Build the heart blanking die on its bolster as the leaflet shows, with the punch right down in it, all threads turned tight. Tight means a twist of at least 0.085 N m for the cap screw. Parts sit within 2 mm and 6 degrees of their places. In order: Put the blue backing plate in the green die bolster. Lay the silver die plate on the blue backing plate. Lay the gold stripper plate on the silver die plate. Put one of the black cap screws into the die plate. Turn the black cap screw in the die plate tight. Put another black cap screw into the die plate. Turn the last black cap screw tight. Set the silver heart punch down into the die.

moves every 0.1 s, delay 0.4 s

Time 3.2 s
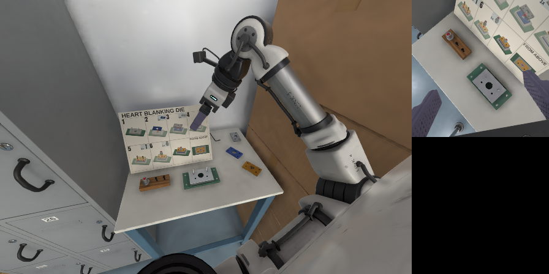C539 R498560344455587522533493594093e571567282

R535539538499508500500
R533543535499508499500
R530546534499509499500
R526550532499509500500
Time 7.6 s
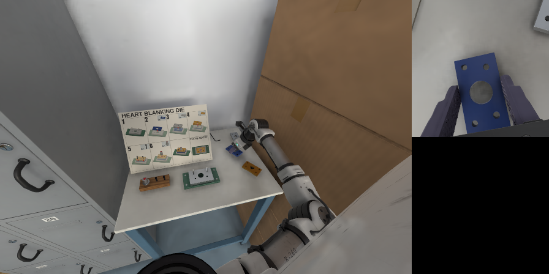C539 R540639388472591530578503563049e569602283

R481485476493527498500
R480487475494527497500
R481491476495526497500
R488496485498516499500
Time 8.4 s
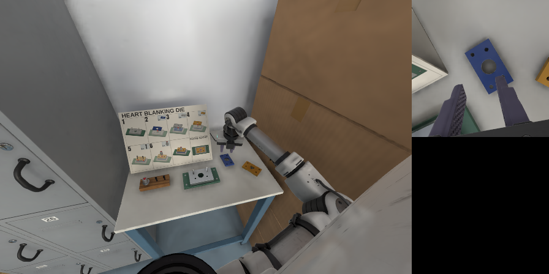C539 R526625370499597524600503492037e572588281

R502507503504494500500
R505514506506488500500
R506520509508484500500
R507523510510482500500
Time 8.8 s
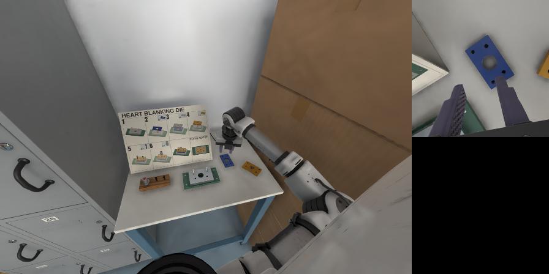C539 R526625370500597523599503490037e572587282

R506523510510483500500
R505523507508487499500
R504523505506492499500
R502522502503496500500
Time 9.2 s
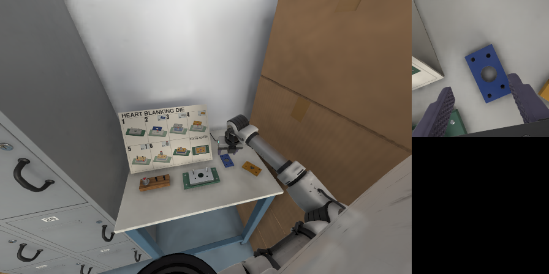C539 R528631372495595532600503509066e574592277

R501519501
R500513500
R500507500500500500471
hold
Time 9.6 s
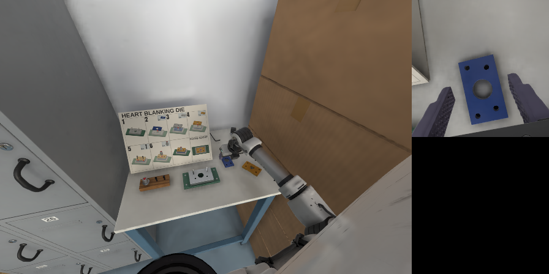C539 R530641375489591540597500526066e574601272

R500501500
hold
hold
hold
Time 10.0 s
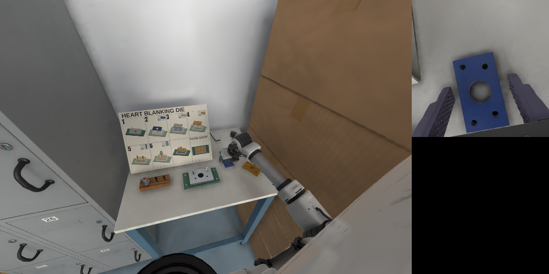C539 R530646375489591540596500526066e574604271

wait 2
R500497499
R500492498500502500500
R498484494498507500500
R497478489496514501500
R494475483495520501500
R492475478494525501500
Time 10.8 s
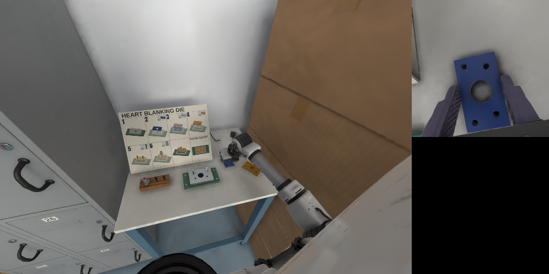C539 R530646375489591540596500526049e574604271

R489477475494527501500
R487480473495528501500
R485484471496528500500
R483486471496528499500
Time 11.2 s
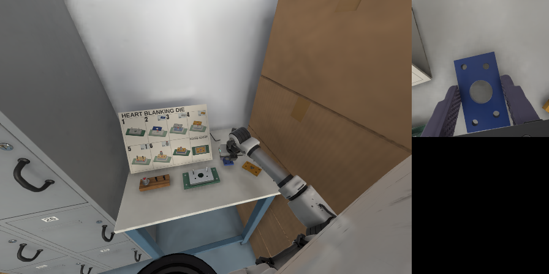C539 R529638371495593538600502508049e575599271

R481489471497528499500e496477514
R479491471499528498500
R478493471500529498500e493454515
R476496472500528498500e489440516
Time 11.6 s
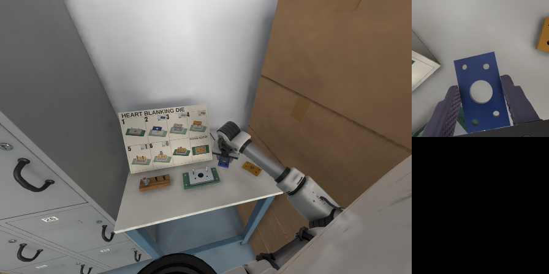C539 R523629360508595530595502468049e575592274

R476498474501528497500e483443520
R474501475502528496500e478459526
R474504480503527496500e471463530
R475507485503525496500e470472531
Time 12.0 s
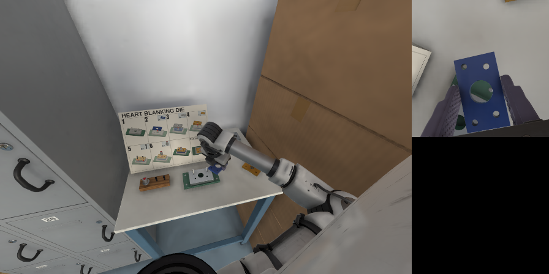C539 R515626348522595523574499433049e573581280

R481507491503519497500e476485525
R487505496502512498500e484497518
R494502499501506499500
hold
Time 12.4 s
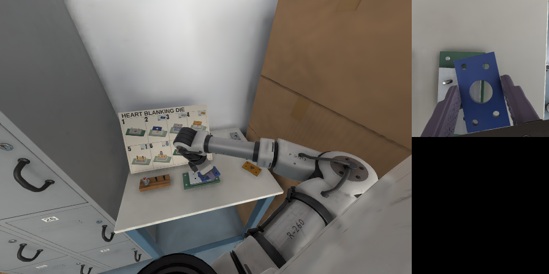C539 R504626338535593514541498409049e564560291

hold
R499500504
R499500509
R498500514
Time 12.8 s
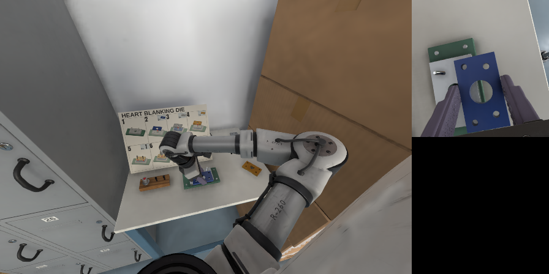C539 R498628336541591509522500402049e556557299

R497501518
R496502519501500500500
R497502517
R497501512
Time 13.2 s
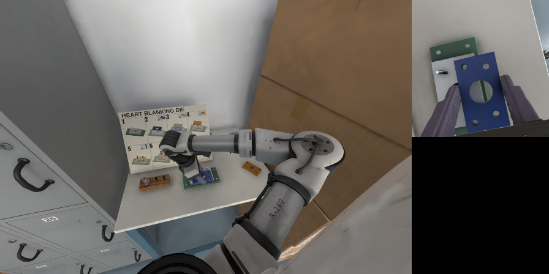C539 R498628337541591509522500402049e556557300

R498501507
hold
hold
R500499500
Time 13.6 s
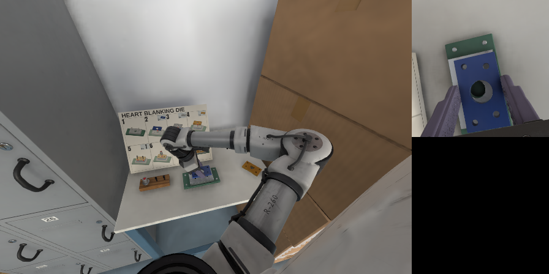C539 R497629345541591510522501402049e553558303

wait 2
R500501500
R501503500
R501504500
R500504500
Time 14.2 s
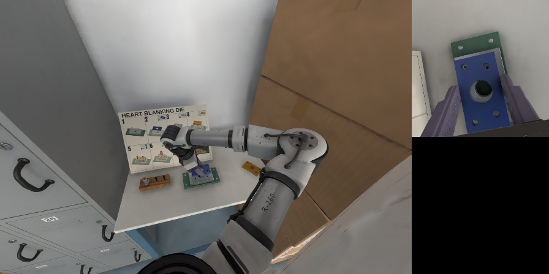C539 R497630347541591510522501402049e552558304

R499504500
R500505499
R500505499
R500505499
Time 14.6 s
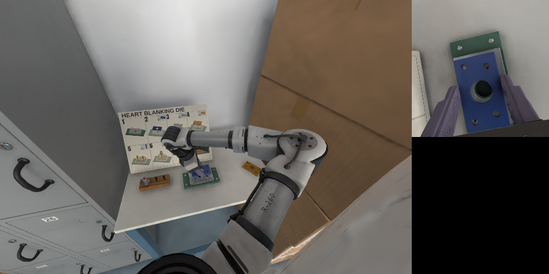C539 R497631347541591510522501402049e553559304

R500505499
R500505499
R500505499
R500504499
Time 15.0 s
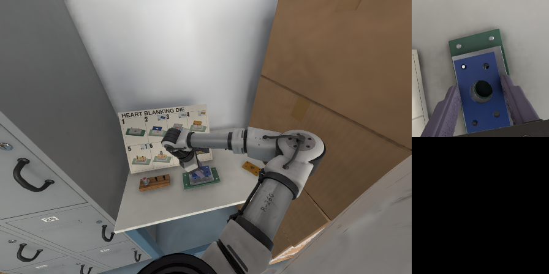C539 R497633347541591510522501402049e553560305

R500504499
R500505499
R500505499
R500505499
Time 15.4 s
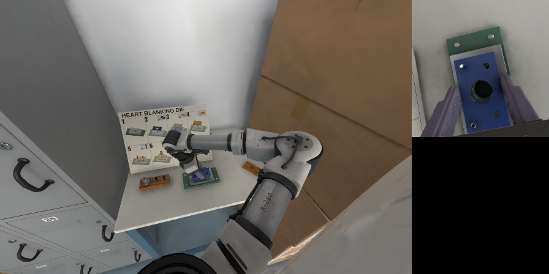C539 R497635347541591510522501402049e552561305

R500504499
R500503499
R500502499
hold
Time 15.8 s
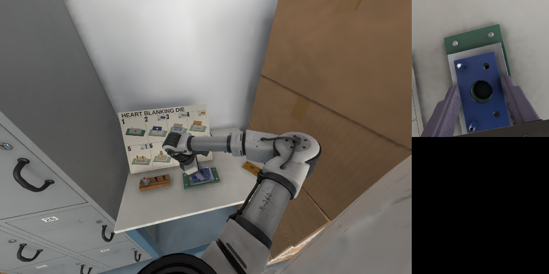C539 R497638347541591510522501402049e552562306

hold
R500499500500500500500
hold
hold
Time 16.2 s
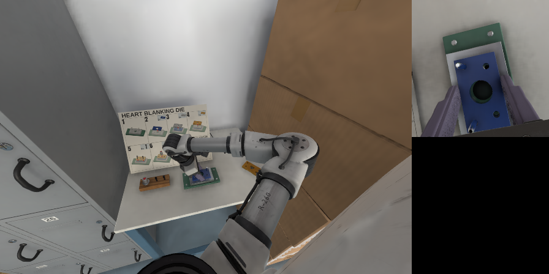C539 R497639347542590510522501402049e552563306

hold
R500500500500500500515
hold
hold
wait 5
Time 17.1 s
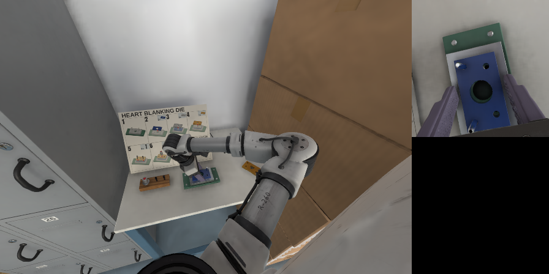C539 R497639347542590510522501402063e552563306

R500496500
R500491500
R502483501499498501500
R506476503499496501500
R514471509498491502500
R524471516498484503500
R534478524498479504500
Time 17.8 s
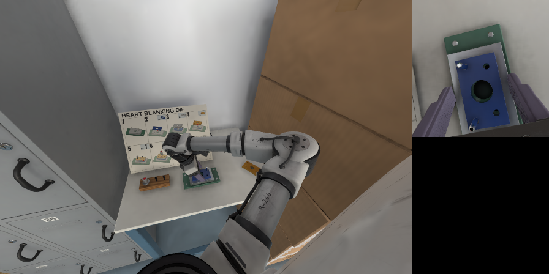C539 R497637347542590510522501402064e552562306

R541486532498476504516
R542495537499474503500
R540500541500473503500
R538505544501473502500
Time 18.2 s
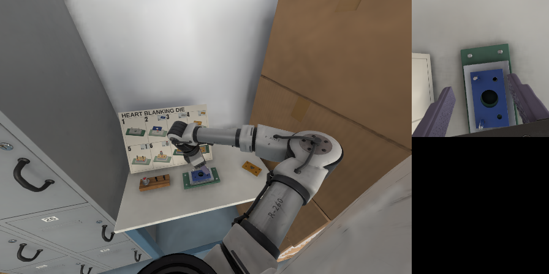C539 R502626351537592513535499406064e557557298

R536507546502473501500
R533509548503473501500
R530509550503473500500
R528510552504473499500
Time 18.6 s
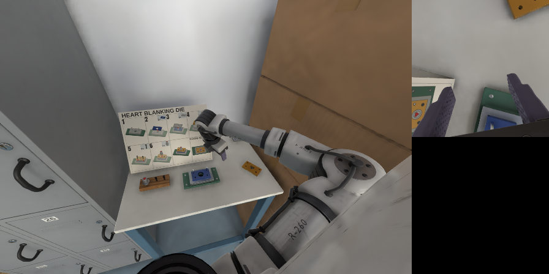C539 R520623365525594522566500425068e566560287

R525510553505474499500
R523510554506474499500
R521509555507474498500
R519509553508476498500
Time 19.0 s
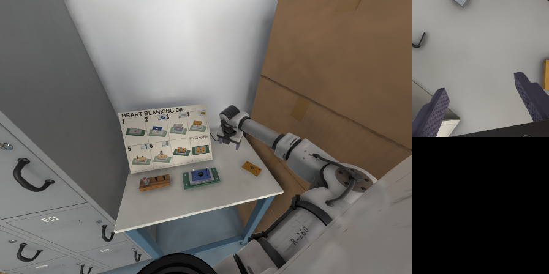C539 R534626385512594532590503456080e568568286

R516508550508479498500
R511507538506485498500
R506505526504491498500
R502503513502495499500
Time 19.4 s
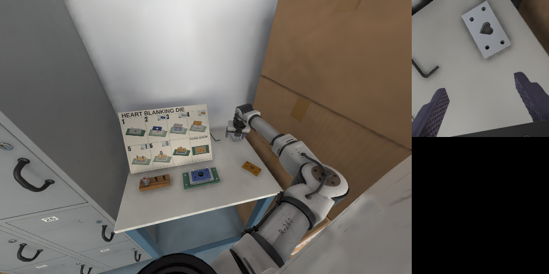C539 R545630407500591541600504492080e564577295

hold
hold
hold
hold
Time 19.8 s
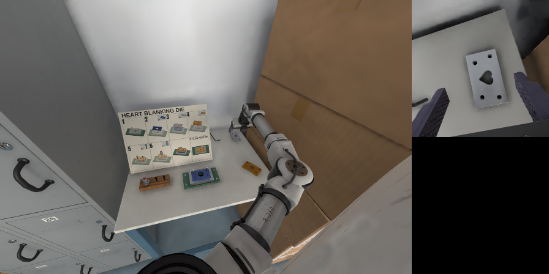C539 R552632423492588547599501516080e556583305

hold
R500504502500501500486
R500510504
R500519505500501500500
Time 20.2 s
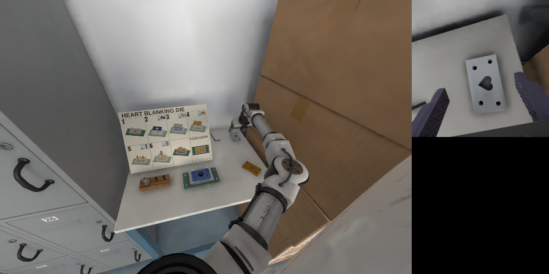C539 R552633424491588547598501518080e555584306

R500525505500501499500
R501524504
R501519503501501500500
R501513501
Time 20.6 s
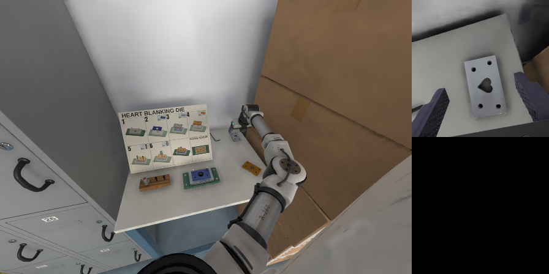C539 R552635425491588547599501517080e554585307

R500507500
R500502500
hold
R500500500500500500471
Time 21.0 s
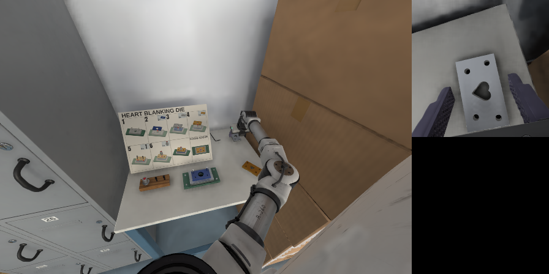C539 R552644426493587548599500515066e552589308

hold
hold
hold
hold
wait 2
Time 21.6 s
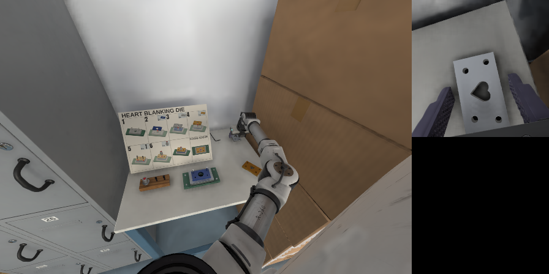C539 R552645426493587548599500515066e552590308

hold
R499497499499499500500
R498493496499498499500
R494485485498493498500
R490479472497486497500
R485475459495479496500
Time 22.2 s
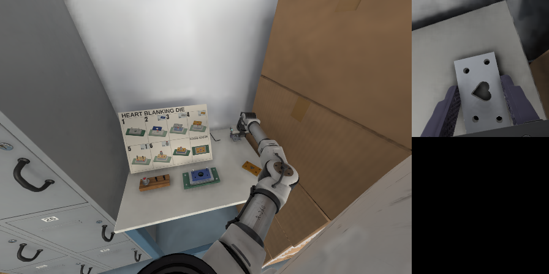C539 R552645426493587548599500515049e552590308

R481475451494475496500
R478475446494472496500
R477476445495471497500
R475477445495471499500
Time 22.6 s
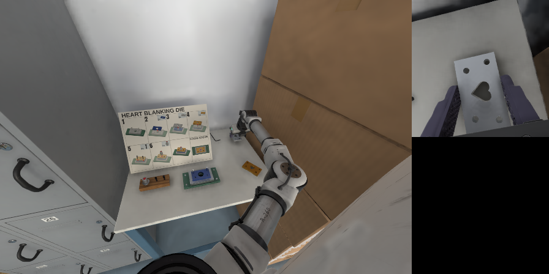C539 R549641420490589544597498526049e557587304

R473479446495471500500
R470482446496470501500
R467485447498470502500
R463491449498471503500
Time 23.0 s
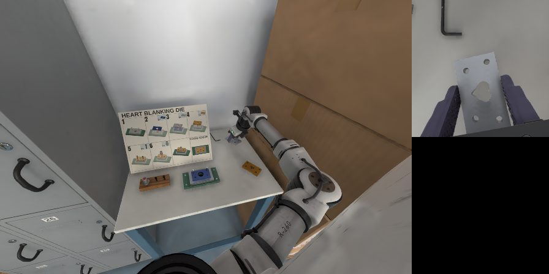C539 R540631399481593531580496560049e566582292

R459497452499471504500
R456503455499471505500
R455507457500471506500
R456510460501472508500
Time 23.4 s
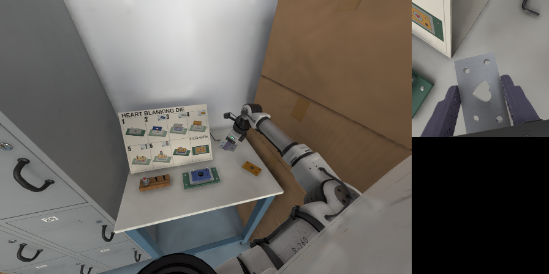C539 R527624377470594516548501588049e572580283

R459512464501475508500
R468510473501481507500
R478506483501487505500
R489503492
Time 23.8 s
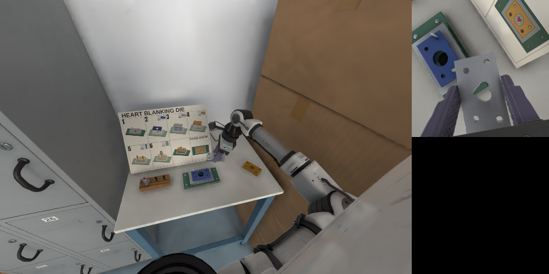C539 R509625358460592501509503600049e573585279

R496501497500498501500
R500499499
hold
hold
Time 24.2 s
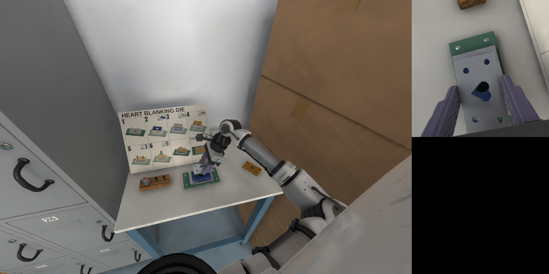C539 R495629347453588490480500598049e572593280

hold
R500500501
R499501501
R499503500
R499504500
R499504500
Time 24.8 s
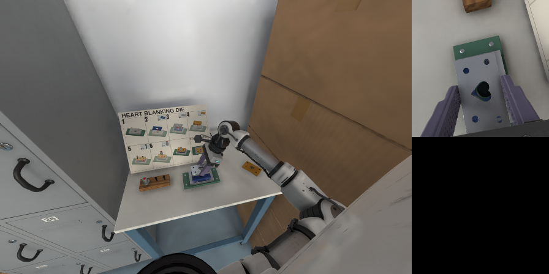C539 R494629346452587489478500598049e572594280

R500504500
R500504500
R501504501
R501504501
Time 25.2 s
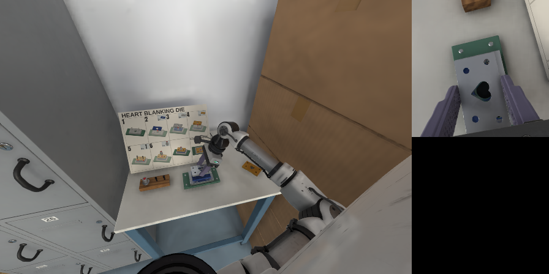C539 R494631347452587489478500598049e572594280

R501504501
R501504501
R501505501
R501505501
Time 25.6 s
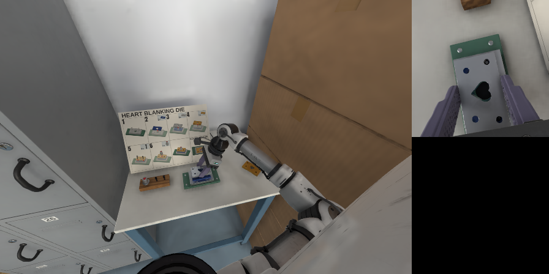C539 R494633347452587489478500598049e572595280

R501504501
R501504501
R501503501
R501502501
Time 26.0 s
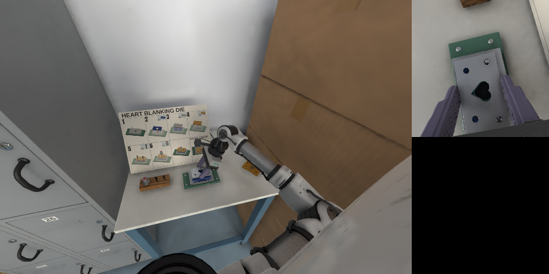C539 R494635347452587489478501598049e572597280

hold
R501500501
hold
hold
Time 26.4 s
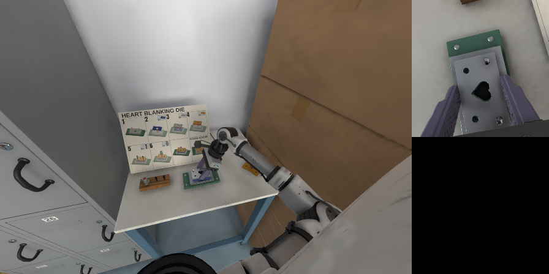C539 R494637347452587489478501598049e572598280

R500499500500500500500
hold
hold
hold
R500500500500500500515
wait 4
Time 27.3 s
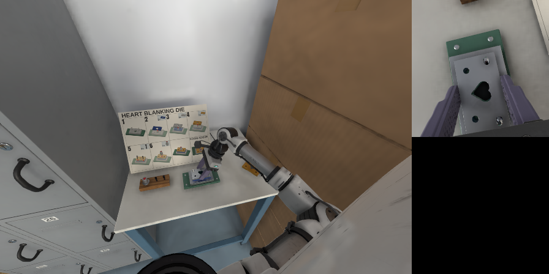C539 R494637346452587489478501598049e572598280

hold
R500496500
R501491501501500499500
R503485501500503498500
R506481501498507497500
R512483502496513494500
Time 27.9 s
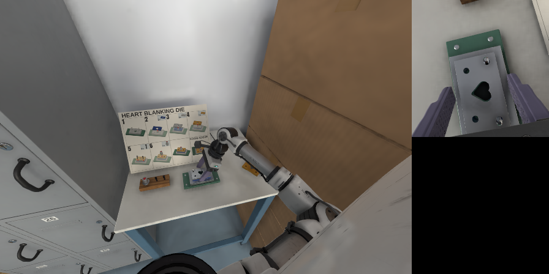C539 R494637346452587489478501598064e572598280

R518487504494519492500
R522492505494523491500
R524495505494525490500
R525497505495526490500
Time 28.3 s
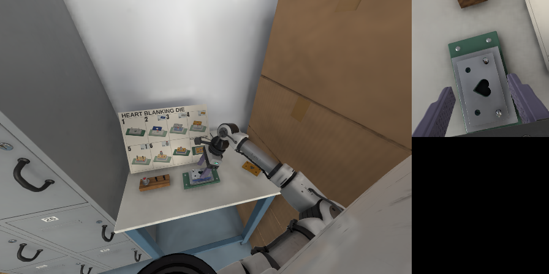C539 R495631347454588490483502599064e572594280

R525497505496527491540
R525498506497528491540
R525498506497528492540
R525499505498527492540
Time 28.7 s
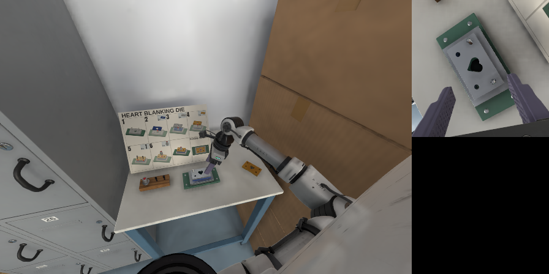C539 R504627349464593496515511598064e574584277

R525500505499527493536
R526500506500528493500
R526500506501528494500
R525500506502528494500
